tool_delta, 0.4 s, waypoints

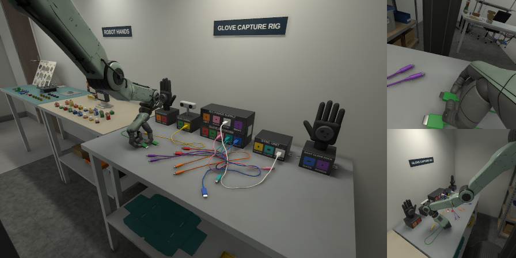R -239 467 851, 27 94 -22, -77 7 -64, 6, tips 23 37 128, 24 72 131, 8 52 81, -13 49 72. Base. Camera 467, 0 40 92, 100 -1 0

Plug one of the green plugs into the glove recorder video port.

R511494478487506511494t503525487i506475484m500501496r500502496 B500500500
